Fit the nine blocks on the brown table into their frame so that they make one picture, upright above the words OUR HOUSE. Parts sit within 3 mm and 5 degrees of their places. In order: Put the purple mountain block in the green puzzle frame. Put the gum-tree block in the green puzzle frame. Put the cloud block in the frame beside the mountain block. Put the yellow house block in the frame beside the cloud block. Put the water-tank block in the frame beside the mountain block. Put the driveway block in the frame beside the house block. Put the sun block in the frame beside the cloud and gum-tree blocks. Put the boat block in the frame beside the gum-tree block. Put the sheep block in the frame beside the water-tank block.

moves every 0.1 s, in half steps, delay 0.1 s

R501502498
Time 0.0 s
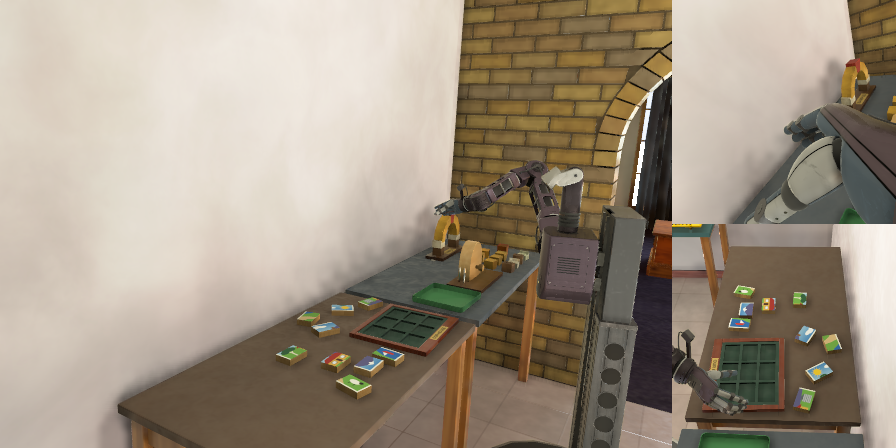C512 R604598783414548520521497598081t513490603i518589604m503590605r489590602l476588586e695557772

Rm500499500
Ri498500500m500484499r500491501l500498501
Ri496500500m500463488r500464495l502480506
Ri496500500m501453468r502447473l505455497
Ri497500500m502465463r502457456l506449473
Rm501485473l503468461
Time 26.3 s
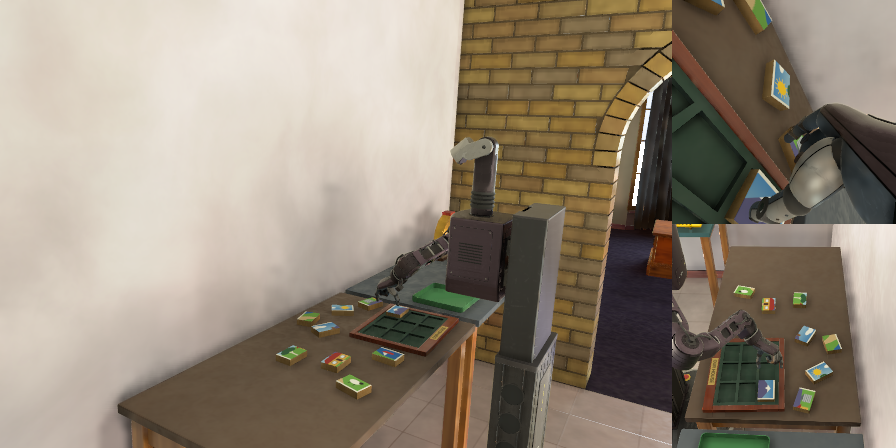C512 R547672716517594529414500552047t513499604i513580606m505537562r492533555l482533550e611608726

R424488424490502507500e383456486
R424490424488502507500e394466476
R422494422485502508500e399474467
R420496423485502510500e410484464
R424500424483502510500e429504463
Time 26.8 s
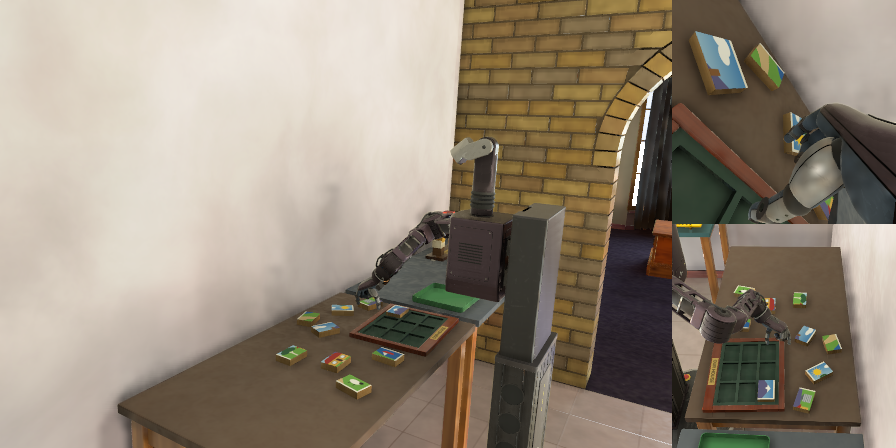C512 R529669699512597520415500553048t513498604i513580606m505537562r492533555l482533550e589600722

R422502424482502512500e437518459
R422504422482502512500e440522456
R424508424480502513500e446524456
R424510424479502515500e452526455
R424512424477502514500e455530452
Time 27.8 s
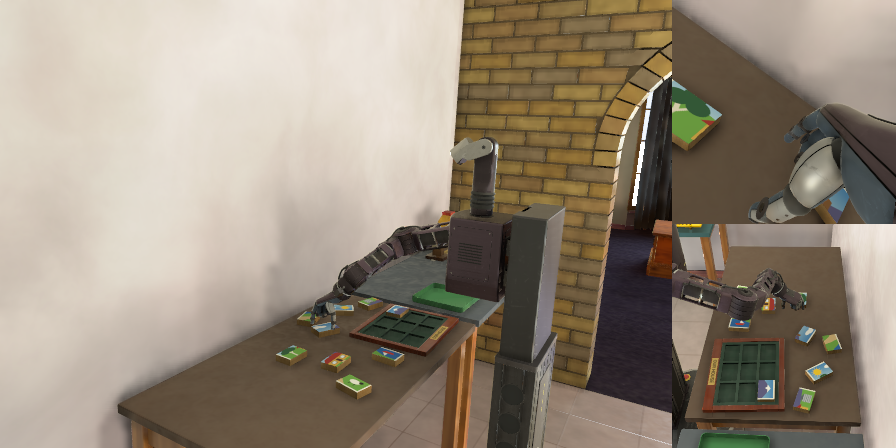C512 R488674659489598483418501557047t513498604i513580606m505537562r492533555l482533550e560613696

R433526435476502518500e478538440
R443524444479502517500e484534446
R453522453481502515500
R467516468487502511500
R480512482492500506500
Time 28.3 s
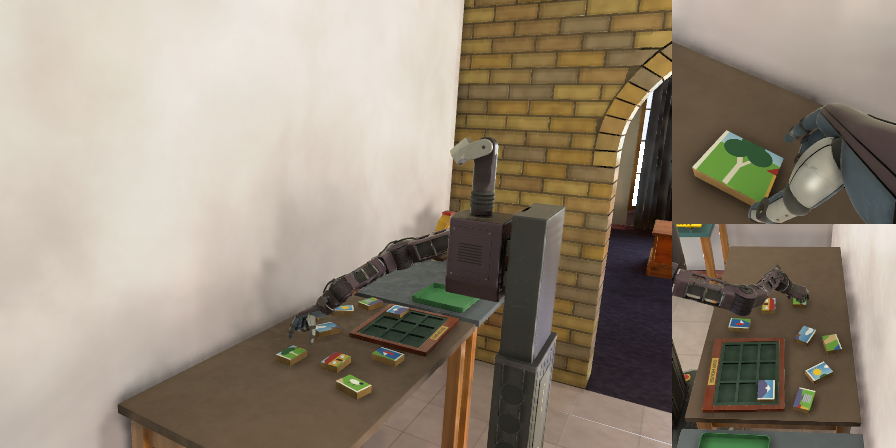C512 R473679644476591465418501558047t513499604i513580606m505537562r492533555l482533550e556621683

R490506491495500505500
hold
R500502500
hold
hold
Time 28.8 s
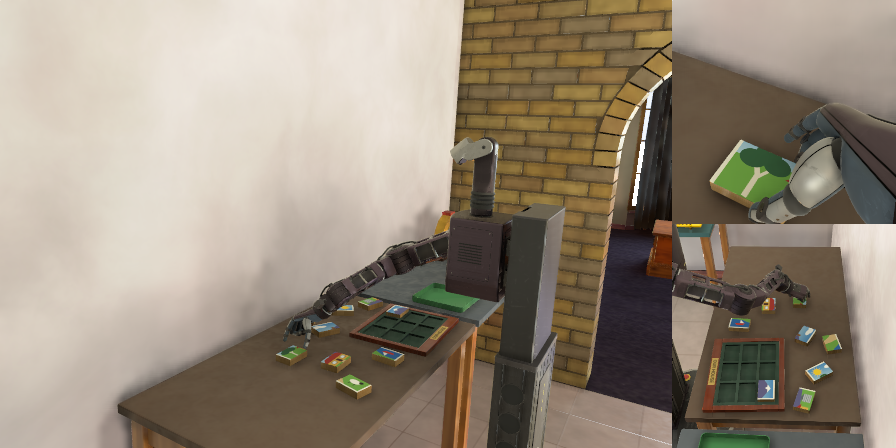C512 R471680642474589462418500558047t513499604i513580606m505537562r492533555l482533550e556622681

R499506498e504512493
R497512495502500501500e504518487
R496518493e503520482
R494520492502500501500e502518480
R494524492
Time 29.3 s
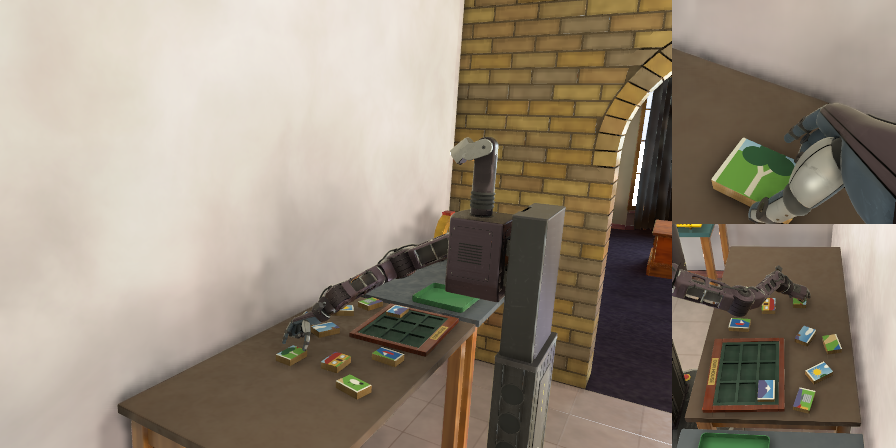C512 R470682641474589463418500558047t513499604i513580606m505537562r492533555l482533550e557626678

R494524490
R494522490
R496518493t500505500i500496500
R497512495
R499508498t500505500i500496500
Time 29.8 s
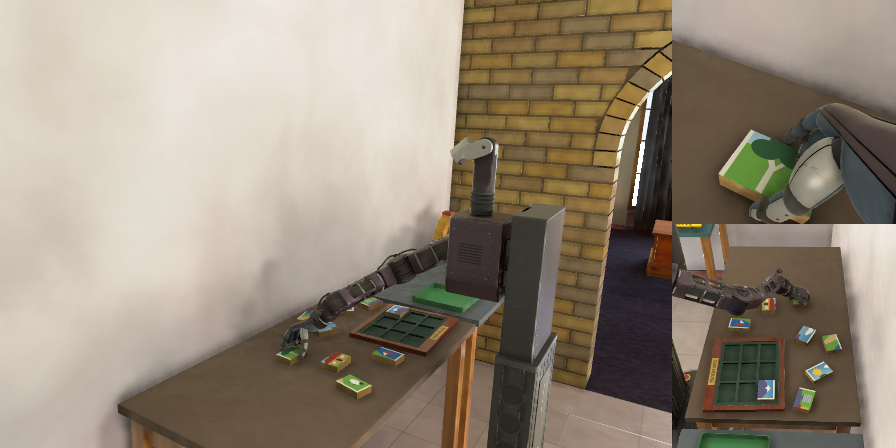C512 R469687639474589463418500558043t513502604i513577606m505537562r492533555l482533550e556628673

Rt500505500i500496500
Rt500505500i500496500
Ri500496500
Rt500501500i500499500
Rt500506500i500494500m500500499r500500499l500500499
Rt501511500i501489500m500500497r500500497l500500498
Rt501512500i501488500l501500498
Rt501513499i501487499m500500497l501500498
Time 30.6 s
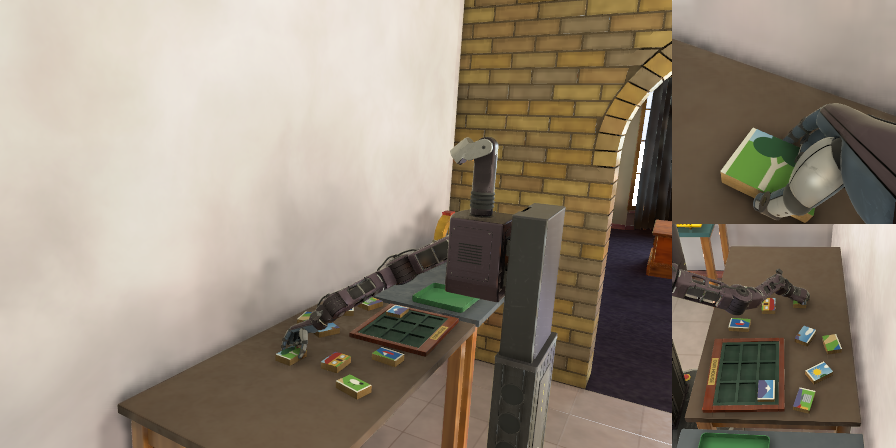C512 R468687639474589463418500558036t513507605i513573605m505537560r492533553l482533548e556628673

R500498500m500500497r500500498l501500498
R500492500r500500498l500500498
R500486500m500500497r500500498l500500498
R501480498
R501474498m500500498r500500498l500500498
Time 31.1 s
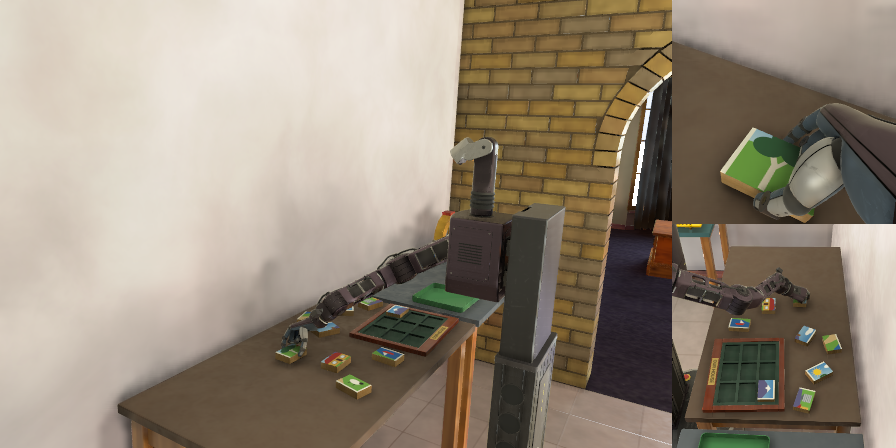C512 R468685639473589463418500558036t513507604i513573605m505537556r492533550l482533546e556627674

R506468502m500500498
R513466506501500498500
R527464514m500501498r499501499l500501499
R543464523501498498500e518482561
R562466532501498496500
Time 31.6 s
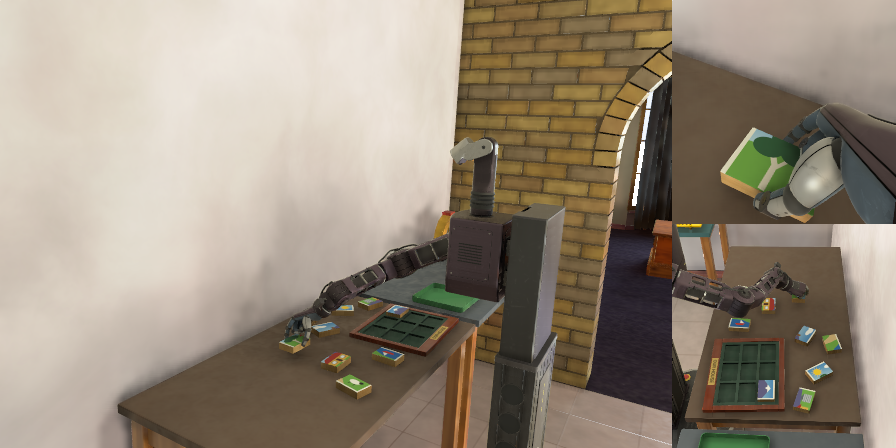C512 R473676642474590464418500558036t513507604i513573605m505537553r492534548l482534544e558624684

R576468538501498496500
R587474543502498494500r500501499l500501499
R597482546502496494500e560488581
R599488549502496494500e565486579
R600492549502496494500e571486572
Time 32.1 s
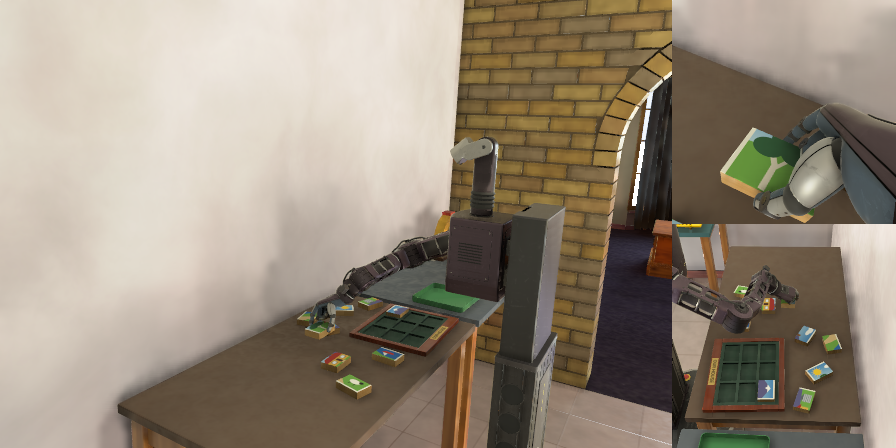C512 R495669653478591465417502556036t513507604i513573605m505538553r492535547l482535543e572621703

R602494550502496494500e577486567
R600498549502496494500
R602502550502496492500
R600506549
R602510550502496494500e596480544
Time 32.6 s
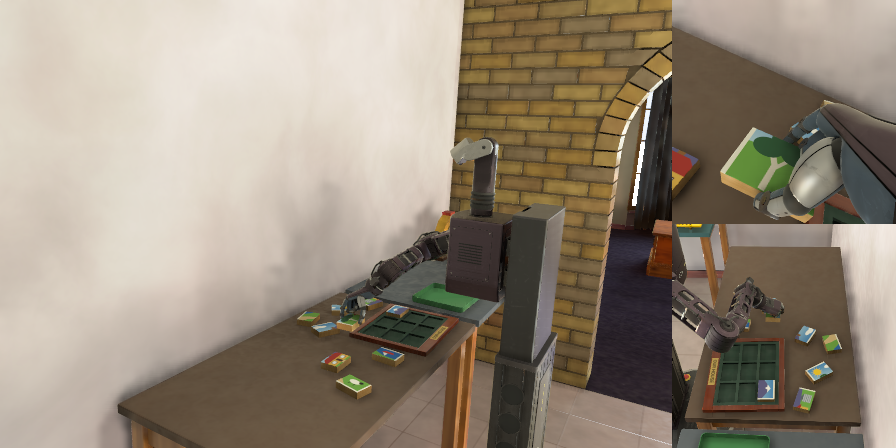C512 R518668664483592465416505554036t513507604i513573605m505538553r492535547l482535543e588619716

R602512550502496494500e599476538
R597514548502496494500e598474530
R593520547502498492500
R582522540502498494500
R571526535501498496500
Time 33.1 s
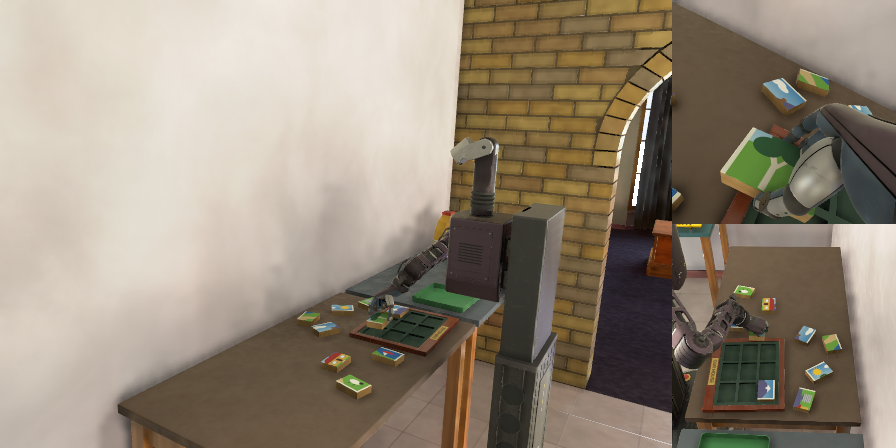C512 R543671676488593467415508552036t513507604i513573605m505538553r492535547l482535543e613614725

R555524526501498496500
R536522519
R520518510
R508514502
hold
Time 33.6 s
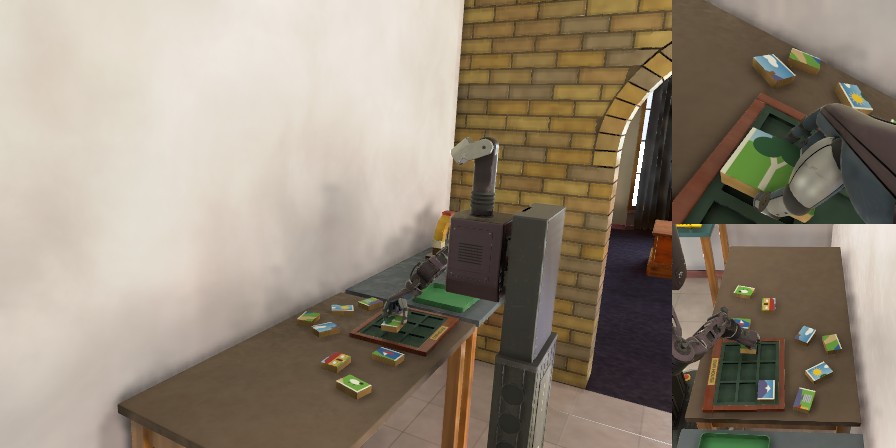C512 R553676681490594467415509551036t513507604i513573605m505538553r492535547l482535543e627611725

hold
R498502499
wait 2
R499506498
R498514499502498501500
R498522499
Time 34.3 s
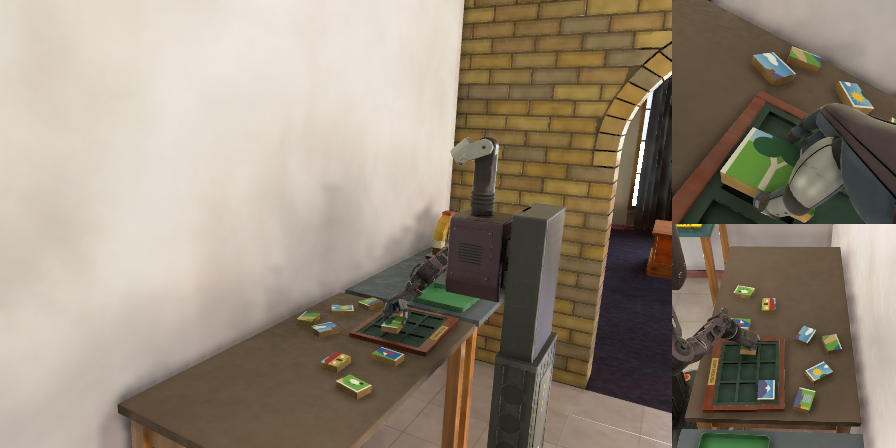C512 R553677682490594467415509551036t513507604i513573605m505538553r492535547l482535543e627612725

R500524500
R501520498
R499516498
R496512499
R496508501
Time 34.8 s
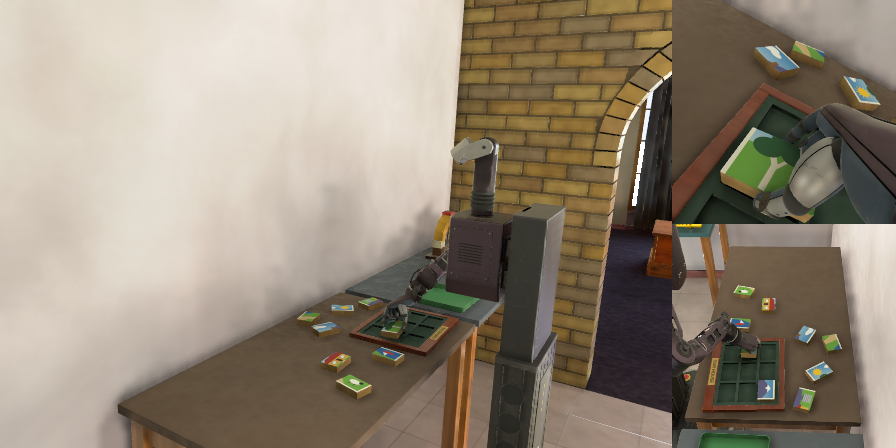C512 R553682682490594467414508551036t513507604i513573605m505538553r492535547l482535543e626614724

R498508499503500503500
R501508498506498508500
R501510496507498510500
R502508494505500512500
R501510496497500510500
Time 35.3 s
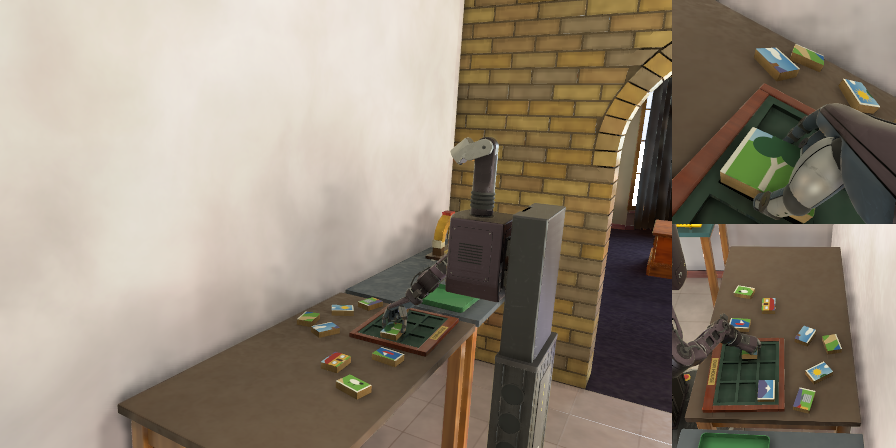C512 R553684682485595471413502550036t513506604i513572605m505538553r492535547l482535543e628617723

R502510501489500509500e513496499
R501510502485500508500
R501510502485500508500
hold
R502504501
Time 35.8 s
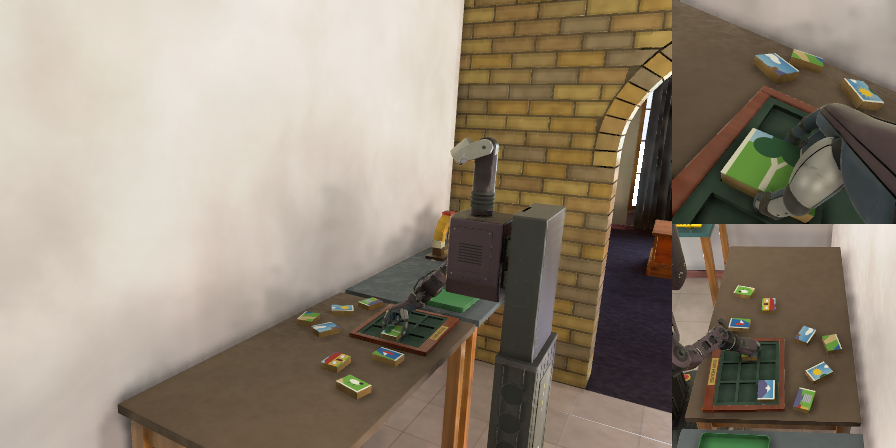C512 R553686682478590462413500550036t513506604i513572605m505538553r492535547l482535543e631616723

hold
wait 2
Rt500506500i500494500r500501500
Rt499500500i500499500r500500499
R500500500t500498500i500502500r500499500
Rt500496500i500504500r500499500
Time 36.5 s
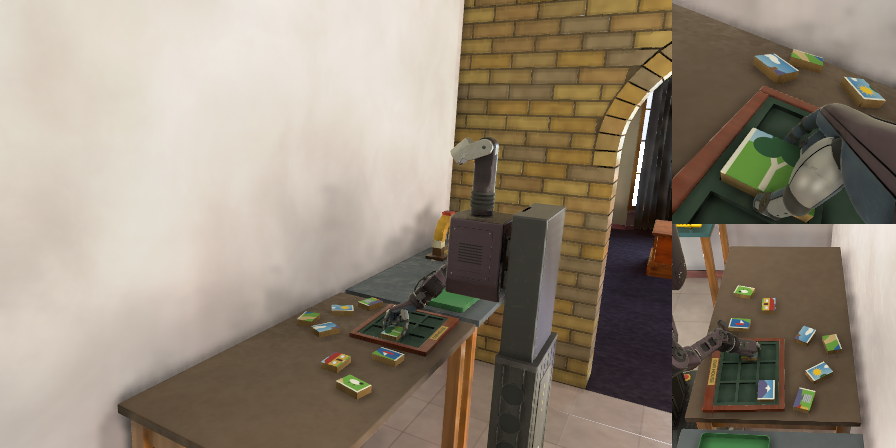C512 R553686682478590462413500550038t512505604i513573605m505538553r492535547l482535543e632616723

Rt500496500i500504500
Rm500500501r500500501l500500501
R499500498m500499504r500500503l500499503
R498498499m500498506r500501505l501498503
R500492500m500499506r500499505l501499504
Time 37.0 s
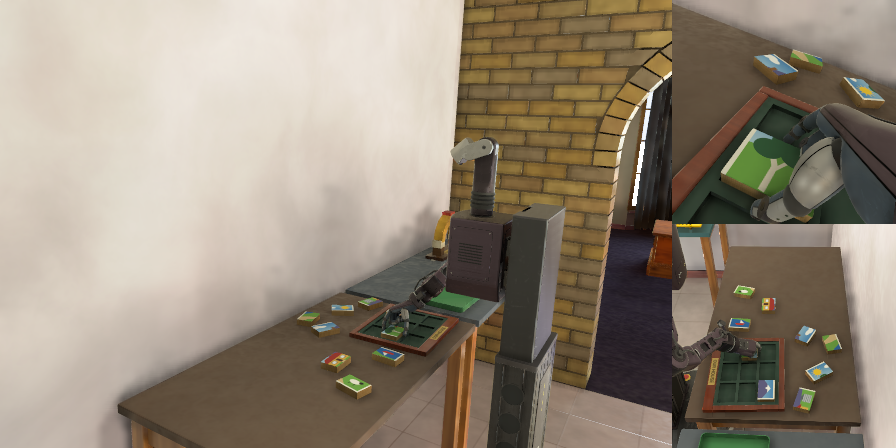C512 R553685682478590462413500550044t512501604i513578605m505537555r492534549l482534545e632616723

R501486502m500500505l500500503
R503482503r500499503l500500503
R503478505t500501500
R496474507500502500500m500500501
R485472510500504500500r500500501l500500501
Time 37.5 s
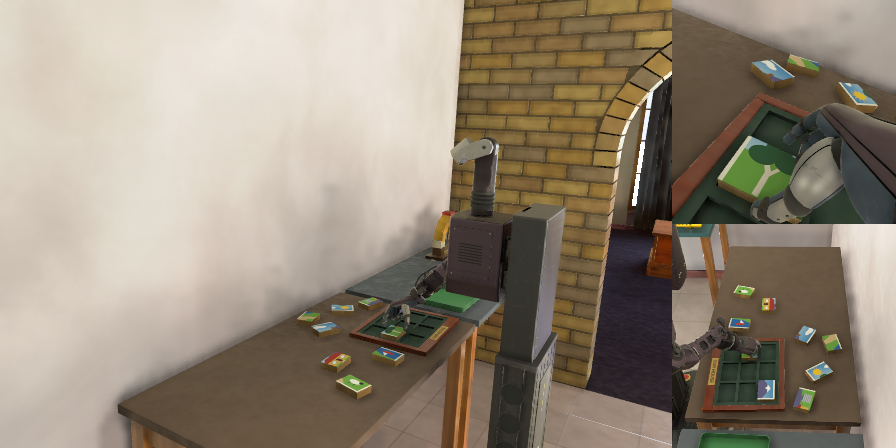C512 R554680683478590462414500550043t512501604i513578605m505536562r492533555l482533549e633612724

R466472511500510500500
R447474512500514500500t500497500i500502500
R426478512500520500500
R411486512500522500500e423514501
R401494512500526500500e408520495
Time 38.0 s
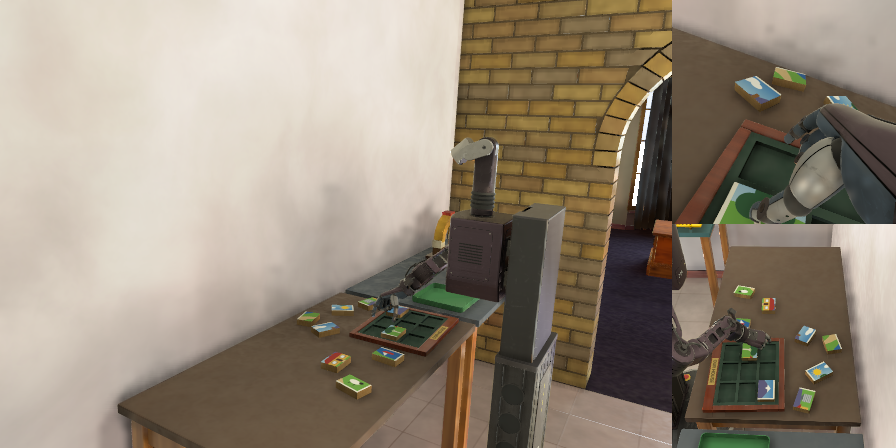C512 R539674687473590465421500561047t512499604i512579605m505536562r492533555l482533550e623613725

R397502510500526500500e406524488
R395508512500526500500e406528480
R395512512502526501500e408526474
R399516511502526501500e410526466
R406520509500524500500e417524462
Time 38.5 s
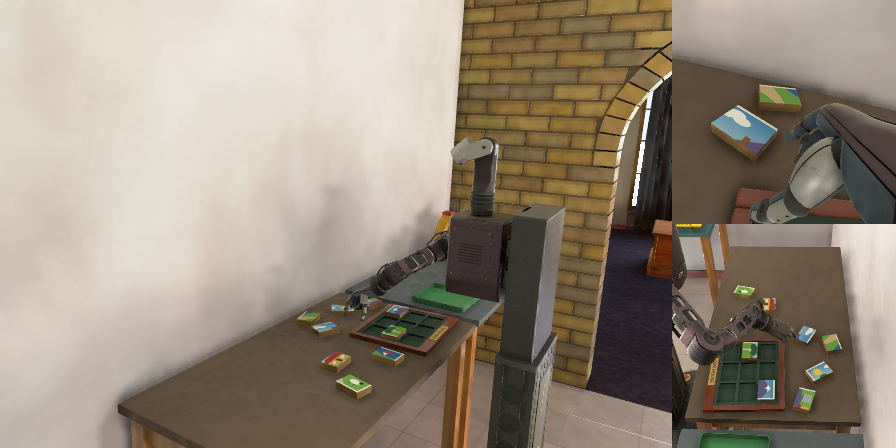C512 R513675691466590472436501577047t512498604i512579605m505536562r492533555l482533550e599620720

R419522508500522500500e427520463
R432520506502518501500
R453516503502514501500
R472510503
R489506503500504500500
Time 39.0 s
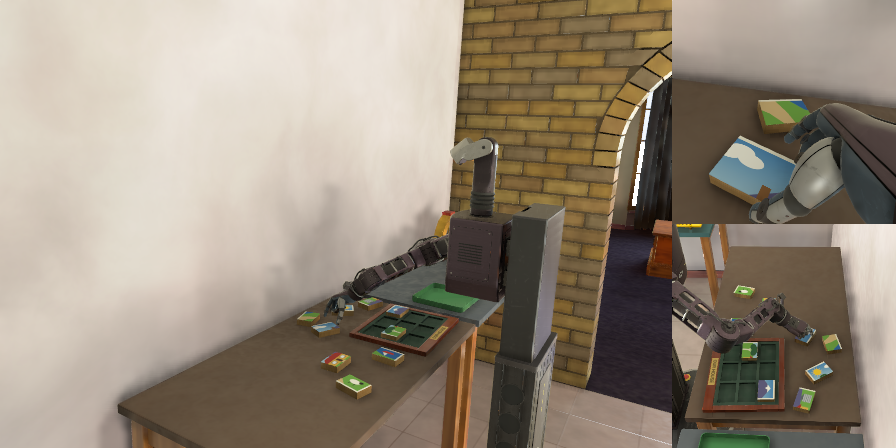C512 R498679692463590477448501585047t512498604i512579605m505536562r492533555l482533550e586623712

hold
R499502498
hold
hold
R498506499
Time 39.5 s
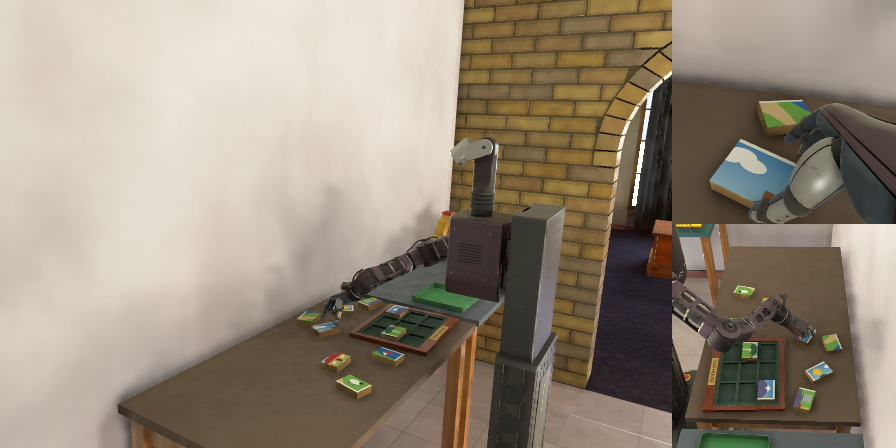C512 R498680692463590477448501586047t512498604i512579605m505536562r492533555l482533550e585624712

R497512497502500501500
R495518495
R493520494
R490522493
R490524493
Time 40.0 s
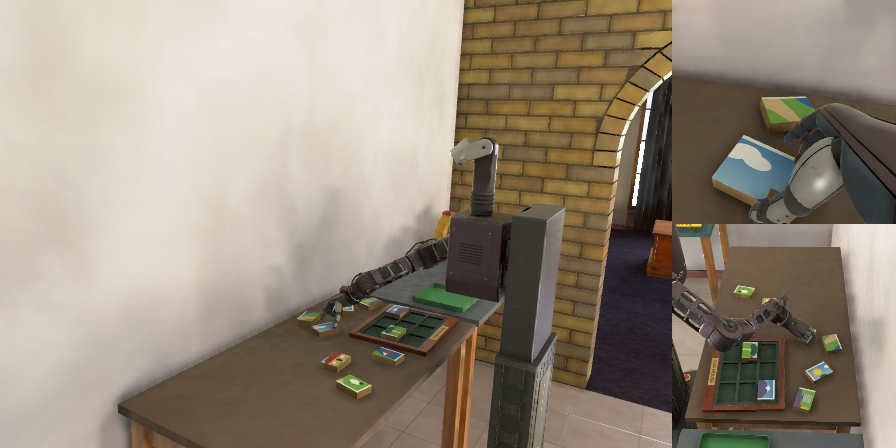C512 R496683692463590477448500586047t512498604i512579605m505536562r492533555l482533550e584626709

R491522493
R493516494t500506500i500494500
R495512496
R497508497t500506500i500494500
Rt500505500i500494500
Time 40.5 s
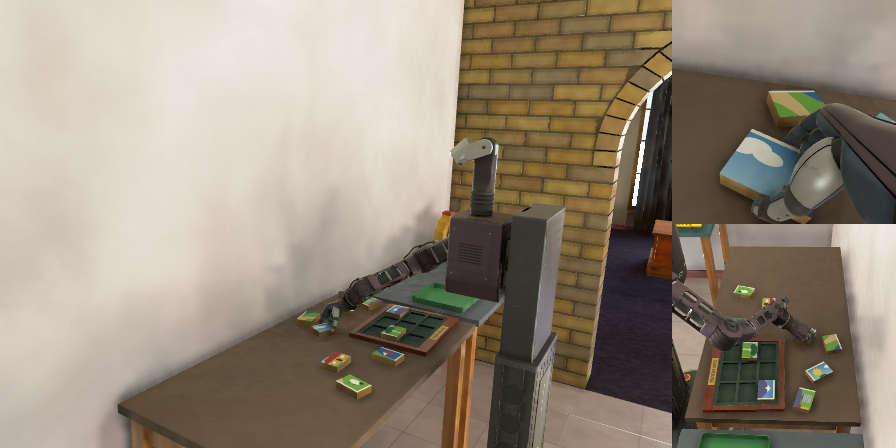C512 R494687691463590477448500586039t512504604i512574605m505536562r492533555l482533550e582628707

R501502498t500505500i500494500
Rt500503500i500497500
Rt501507500i501492500m500500499r500501499l500500499
Rt501512500i501488500m500500497r500500497l501500498
Rt501513500i501487500
Rt501514499i501486499m500500497r500500498l501500498
Rm500500497r500500498l500500498
R500498500t500514500r500500498
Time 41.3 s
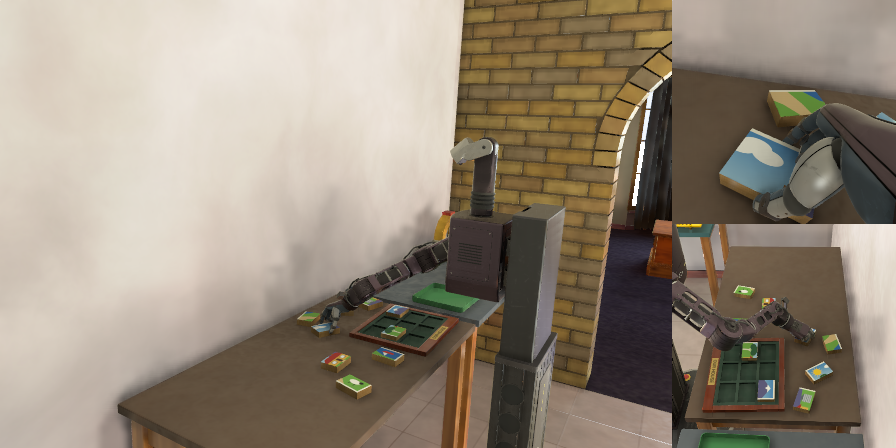C512 R494687691463590477448500586036t513505604i513571605m505536558r492534552l483533547e582628707

R500492500t500513500i501487499m500500497r500500498l500500498
R501486498
R499480498t501514499m500500498r500500498l500501498e497484510
R498474499
R504468501500498500500m500501498r500501498l500501498
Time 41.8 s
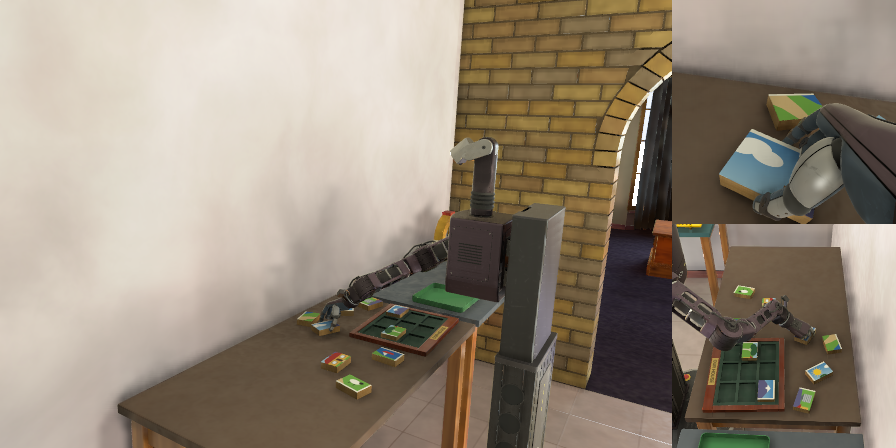C512 R494684691462590477448500586036t512505604i513571605m505536555r492533549l482534545e582625709

R513464504500496500500
R528464510501492498500
R545464517501490496500
R562466524499484496500r499501499l500501500
R577470530500480494500e571458549
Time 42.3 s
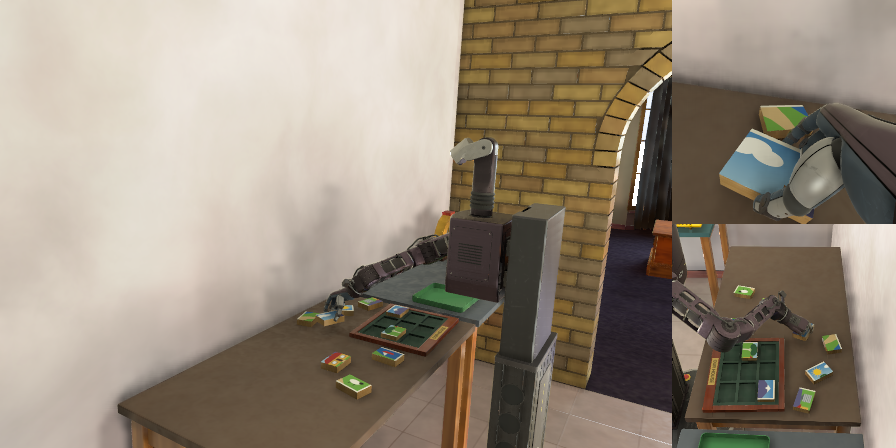C512 R501675693465591476444500583037t512505604i513571605m505537553r492534548l482535543e590620716

R588480533500476492500e584452549
R594486535500474492500e592454543
R600494537500474492500e598458534
R601500539500474492500e599458526
R599506538500474492500e593456518
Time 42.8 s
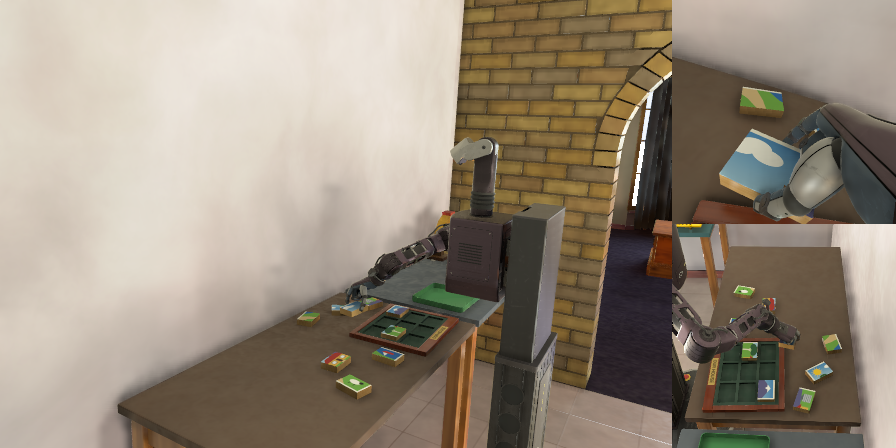C512 R524670702477593470428504569037t512505604i513571605m505537553r491535547l482535543e614609726

R594512535502476492500e585462509
R583516532502478492500e574468504
R572520526502480492500
R552522521502486494500
R538522513501490496500
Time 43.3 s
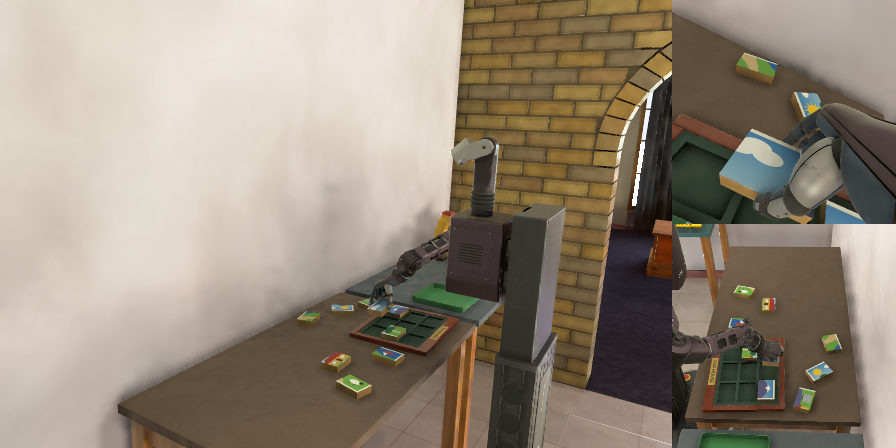C512 R546674710488594468416508554037t512505604i513571605m505537553r491535547l482535543e631602727

R521518506
R508512502
R500508500
hold
hold
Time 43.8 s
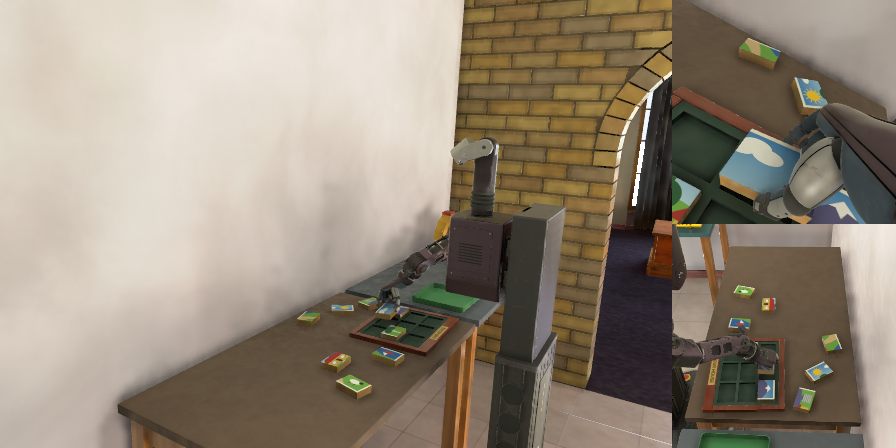C512 R550677712490594468415509551037t512505604i513571605m505537553r491535547l482535543e632602727

R499500498
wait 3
R498508499
R498514499
R498520499
R499522498
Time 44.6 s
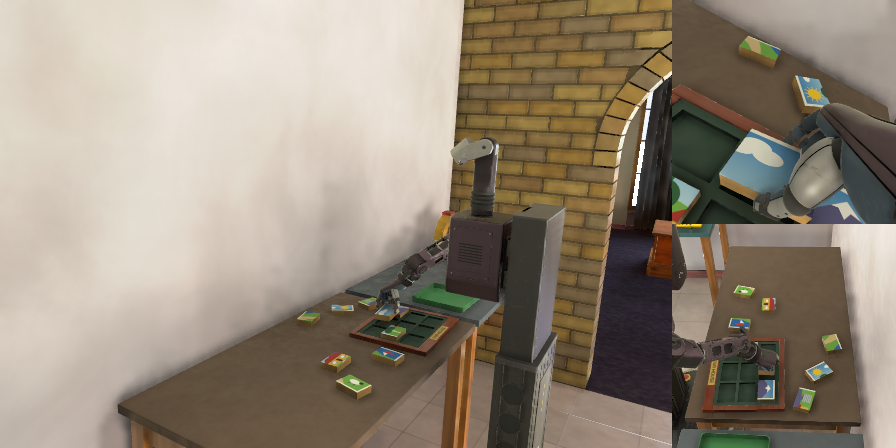C512 R550679712490594468415509551037t512505604i513571605m505537553r491535547l482535543e631603727

R500520500
R500516500
R498512499
R496508499502500501500
R498508499503500505500
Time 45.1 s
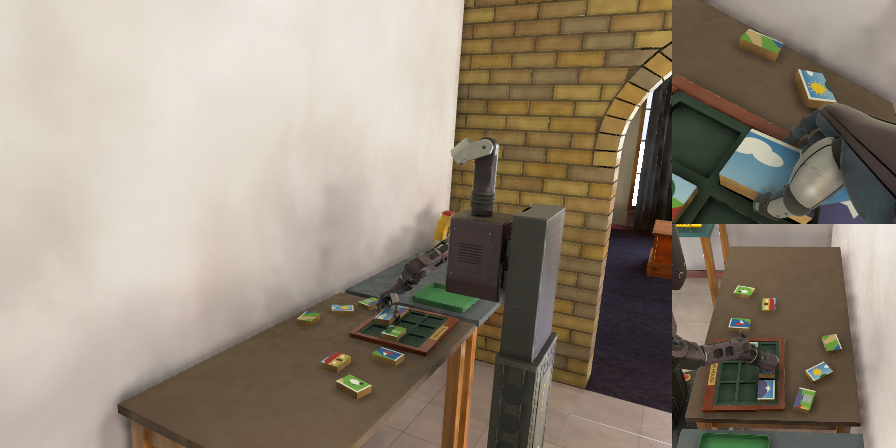C512 R549682712490594468415509551037t512505604i513571605m505537553r491535547l482535543e630605726

R501508498506500508500
R502508494506498510500
R502508494506498510500
R501510496497500510500
R502510499491500510500
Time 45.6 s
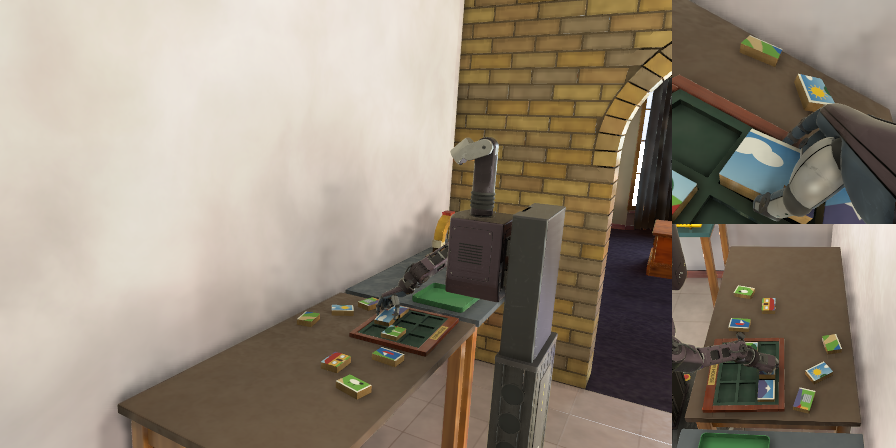C512 R550684711484595471414501551037t512505604i513571605m505537553r491535547l482535543e632607726

R501510502487500511500
R501510502485500508500
R501506502490500506500
hold
hold
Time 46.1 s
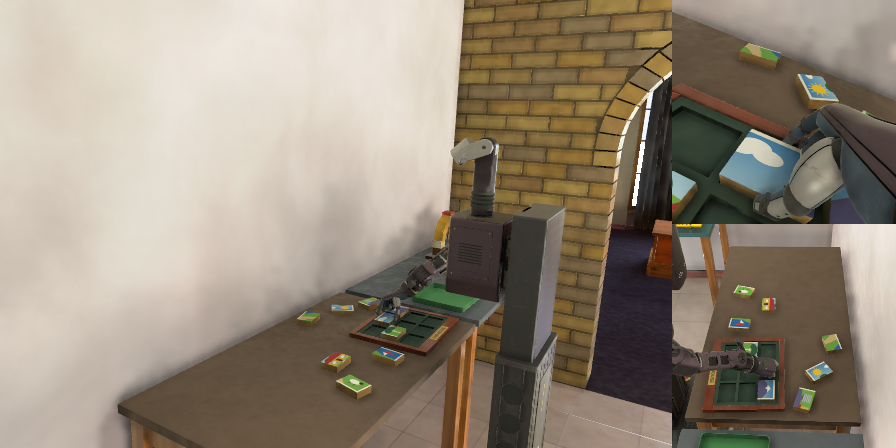C512 R550685712478590462414500551037t512505604i513571605m505537553r491535547l482535543e634608725

hold
Rt501507500i500493500
R501500498t500499500i500499500
Rt500498500i500502500
Rt500496500i500504500
R501502498i500504500
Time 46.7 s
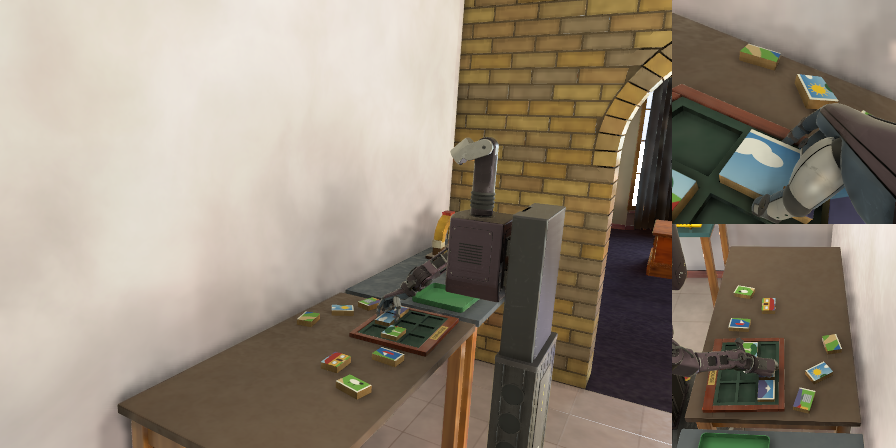C512 R550685712478590462414500551041t512502604i513574605m505537553r491535547l482535543e634608725

Ri500504500m500500501r500500501l500500501
R501500498m500499505r500499503l500498502
R500496500t500501500m500500505l501497503
R502492501m500500505r500499506l500499503
R501488502m500500505l500500503
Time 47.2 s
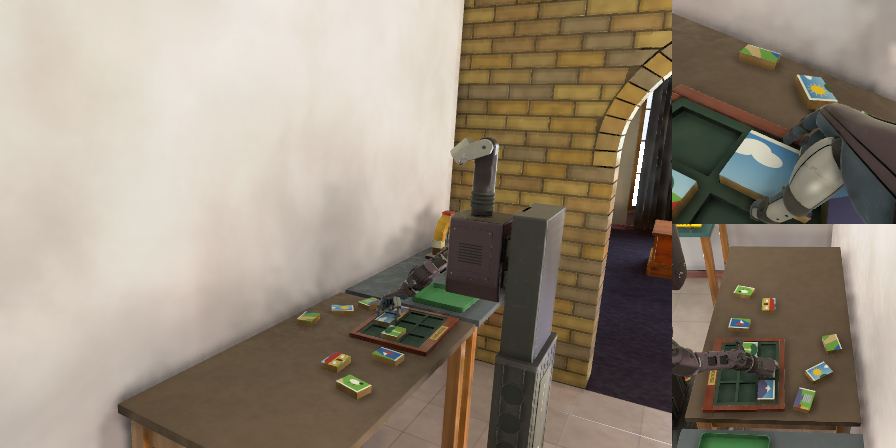C512 R551684712478590462414500551044t513501604i513577605m505537558r491534551l482533546e635607725

R503482503l500500502
R501476502r500500502
R499472498m500500501l501500501
R493470488l501500501
R483468470l500500501
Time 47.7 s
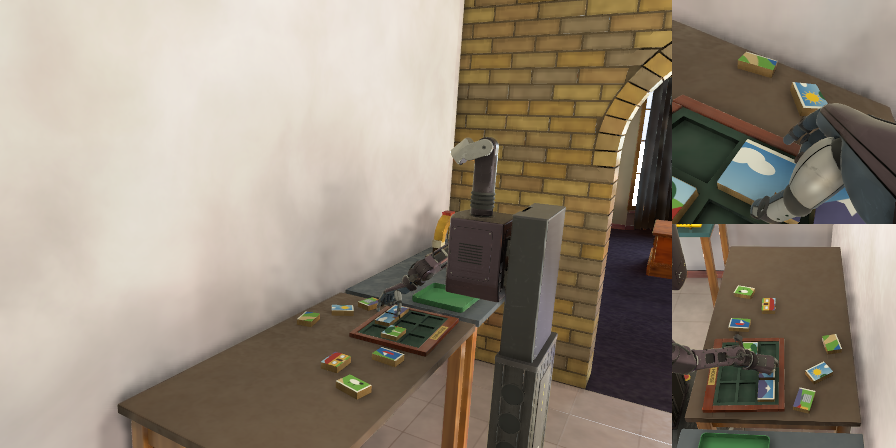C512 R551679712478590462414500551043t513501604i513577605m505537562r491534555l482533548e636604725

R474470453t500497500i500503500l500500501
R463474433l500500501
R454480420i500502500e453520503
R449486409e437530501
R446492404e426536498
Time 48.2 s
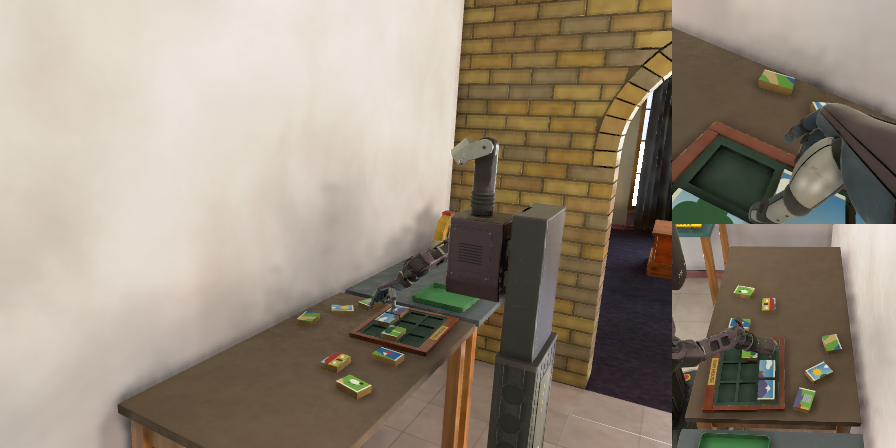C512 R541672696478590463414500551048t512498604i512580605m505537562r491534555l482533550e628607726

R443496399500502500500
R443500399
R443504399
R445506401
R445510401e402544458
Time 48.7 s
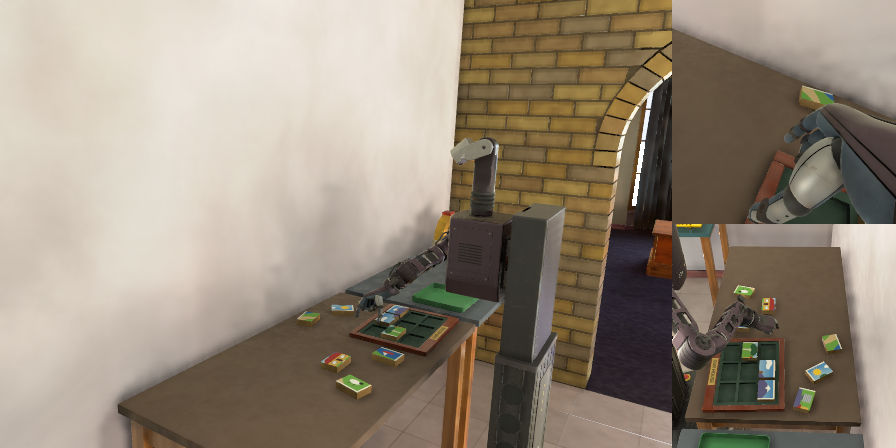C512 R529671673478590463414500551048t512498604i512580605m505537562r491534555l482533550e611617723

R445512401
R445516401
R445520399501500498500
R448522406e420534430
R452522414e430526430
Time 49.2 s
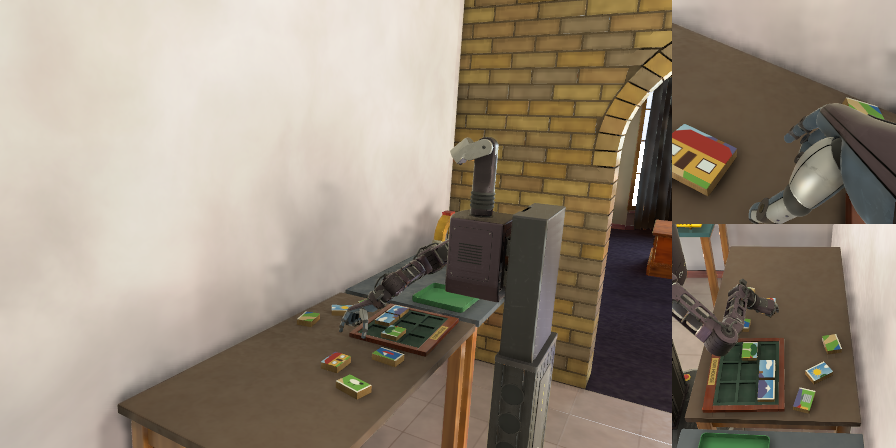C512 R513675647479590463414501551048t512498604i512580605m505537562r491534555l482533550e583631706

R459520426e443522436
R466520436500502500500e456520442
R475514456
R485510471
R494506486
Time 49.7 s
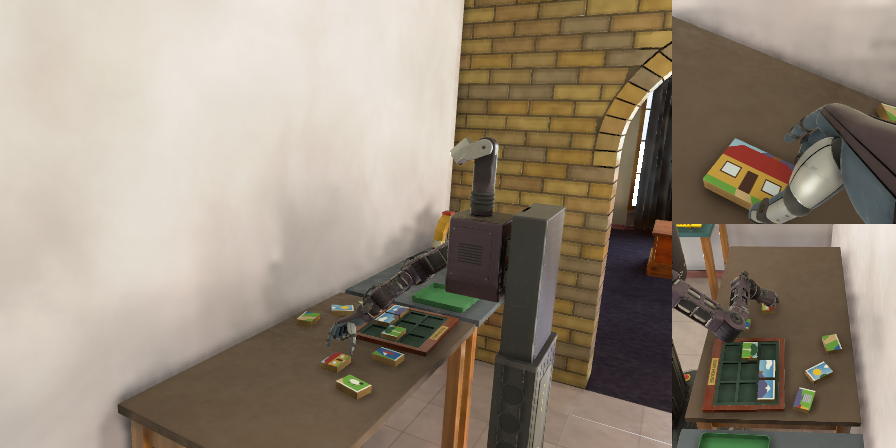C512 R505679633478590463415501552048t512498604i512580605m505537562r491534555l482533550e573635693

hold
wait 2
R500506500
R499512498
R497518495
R496522493501500502500
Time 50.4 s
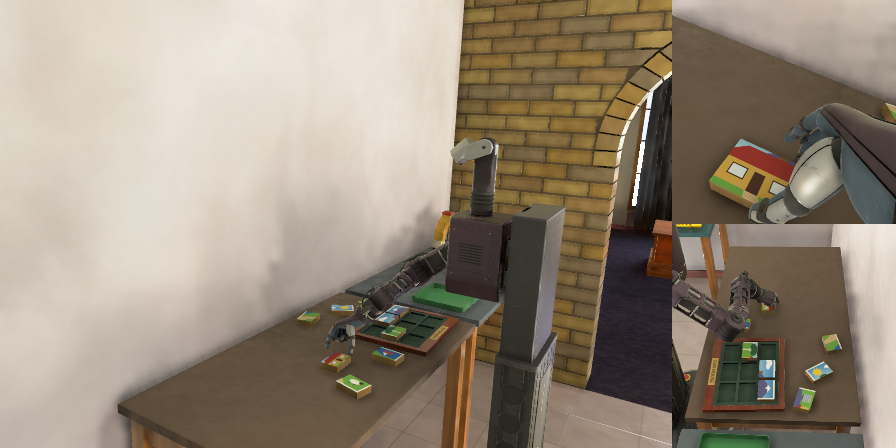C512 R505681632478590463415501552048t512498604i512580605m505537562r491534555l482533550e573636692

R494524492
R494526490
R496522491
R496518493t500506500i500495500
R497512495
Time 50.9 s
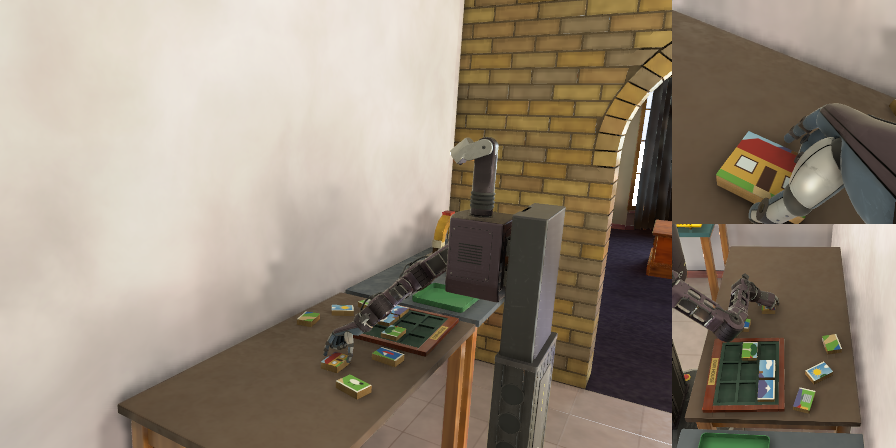C512 R504686630477590464415499552048t512498604i512580605m505537562r491534555l482533550e573638689

R499510498t500506500i500496500
Rt500505500i500496500
Rt500505500i500495500
Rt500505500
Rt500504500
Rt501508500i501492500m500500498r500500498l501500499
Rt501512500i501488500m500500497l501500498
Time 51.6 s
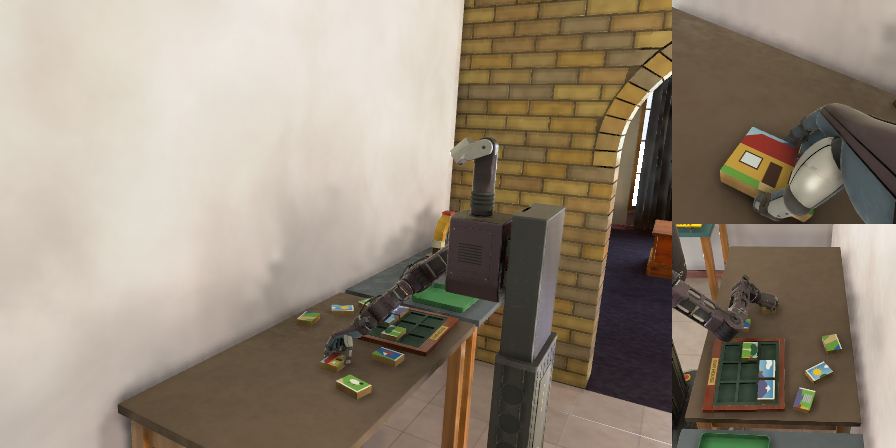C512 R503687630477590464415499552037t512506604i513574605m505537562r491534555l482533549e573639688

Ri501488500r500500497
R501500498t501513499i501487499m500500497l501500498
R501498498r500500498l500500498
R499492498t500513499m500500497r500500498l500500498
R498486499r500500498l500500498e492488506
